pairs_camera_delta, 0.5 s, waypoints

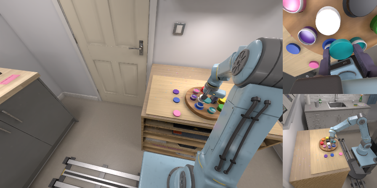R 390 25 640, 0 68 73, 86 38 -35, 46. Base. Camera 583, 0 -69 -73

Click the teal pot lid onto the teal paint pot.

position x=+26 y=+40 z=-27 rotation rx=-0.2 ry=+0.1 rz=+0.0 grip=-9 | base forward=+0 left=+0 turn_left=+0.0
